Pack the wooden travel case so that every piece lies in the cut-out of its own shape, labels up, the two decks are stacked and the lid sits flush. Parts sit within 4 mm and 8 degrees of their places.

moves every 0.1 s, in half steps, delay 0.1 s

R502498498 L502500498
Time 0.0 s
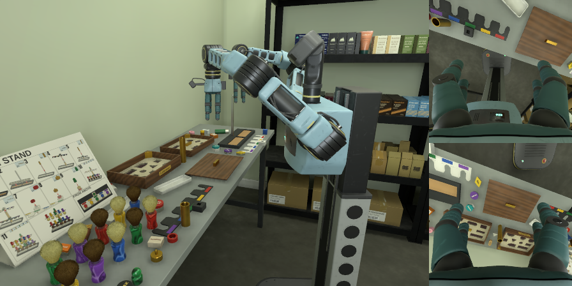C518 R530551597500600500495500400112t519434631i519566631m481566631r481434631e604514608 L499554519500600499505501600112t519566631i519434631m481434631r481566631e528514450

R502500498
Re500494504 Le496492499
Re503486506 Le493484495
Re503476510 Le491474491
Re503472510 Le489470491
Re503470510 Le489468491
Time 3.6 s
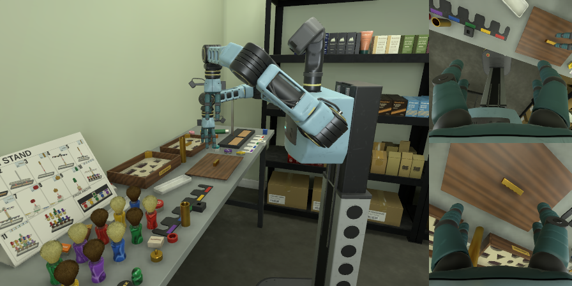C518 R490607591500600498522498403112t519434631i519566631m481566631r481434631e560543623 L499554519500600499505501600112t519566631i519434631m481434631r481566631e526506448

hold
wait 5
R504496498
R506496497
hold
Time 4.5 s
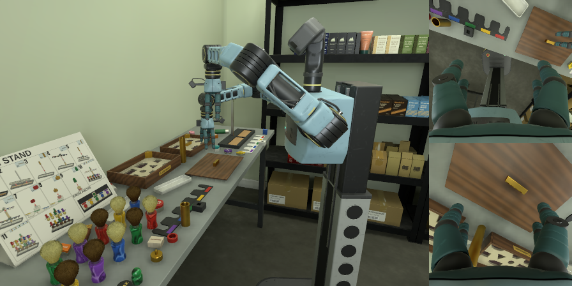C518 R490607591500600500523500403112t519434631i519566631m481566631r481434631e559542623 L499554519500600499505501600112t519566631i519434631m481434631r481566631e526506448

hold
R502498498
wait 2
R512500513t500512500i500488500m500488500r500512500 L496506482502492500500t500488500i500512500m500512500r500488500
R524504529 L488516465502484500500
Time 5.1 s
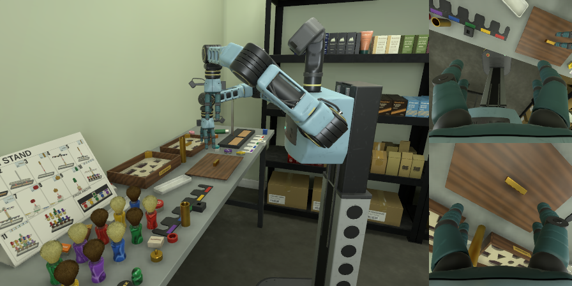C518 R490607591500600500523500403112t519434631i519566631m481566631r481434631e560542623 L499554519500600499505501600112t519566631i519434631m481434631r481566631e526506447

R542508559t500511500i500489500m500489500r500511500 L474530439502472500500t500489500i500511500m500511500r500489500
R556512582t500510499i500490499m500490499r500510499 L464544418500462500500t500489499i500510499m500510499r500490499
R567516601t500511500i500489500m500489500r500510500 L454552403500454500500t500489500i500511500m500511500r500489500
R574520610t500511500i500489500m500489500r500511500 L451558393500450500500t500489500i500511500m500511500r500489500
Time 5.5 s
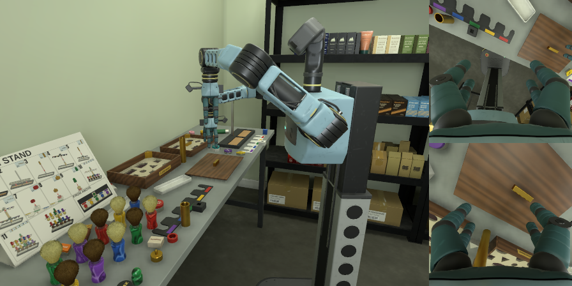C518 R495608599500600500523500403089t519448631i519553631m481553631r481447631e566544626 L495557512500600500494500600090t519553631i519447631m481447631r481554631e525507441

R577524616502498500500t500512500i500489500m500489500r500511500 L448558389500448500500t500488500i500512500m500512500r500488500
R579526617t500512500i500489500m500489500r500511500 L448560387500448500500t500488500i500511500m500511500r500488500
R577530616t500510500i500489500m500489500r500511500 L446560388498446500500t500488500i500511500m500511500r500489500e504520433
R574532612t500505500i500496500m500496500r500504500 L446560388498446500500t500495500i500512500m500512500r500488500e504520437
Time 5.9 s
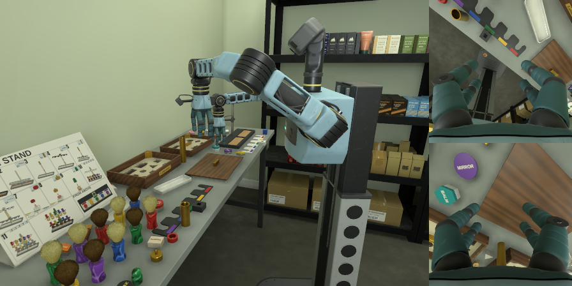C518 R506611616499600499523500403063t519462631i519541631m481541631r481459631e582550628 L487567496500600501467499594062t519538631i519459631m481459631r481541631e525510428

R564540597t500502500i500495500m500495500r500505500 L448560387498448500500t500495500i500505500m500505500r500495500e505520443
R554546578t500503499i500497499m500497499r500503499 L448558387500448500500t500496500i500505500m500505500r500495500
R536552550t500506499i500491499m500491499r500509499 L448560387500448500500i500503499m500503499r500497499
R522548528t500502499i500497499m500497499r500503499 L446560388500446500500t500493499i500510498m500510498r500490498
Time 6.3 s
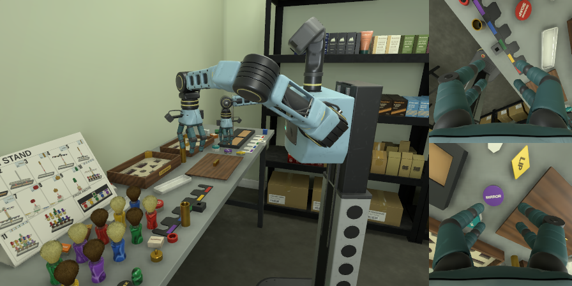C518 R517619634500600500524500403049t519468631i519534631m481534631r481466631e593554628 L477577476500600501439499579045t519530631i519469631m481469631r481531631e526515415

R509534511t500498500i500499500m500499500r500501500 L446560388498446500500t500498499i500504499m500504499r500496499
Ri500502500m500502500 L446560388498446500500t500501500i500501500m500501500r500500501
R502506500t500498501 L448560387498448500500i500497501m500497501r500503501e499546462
L448560387498448500500
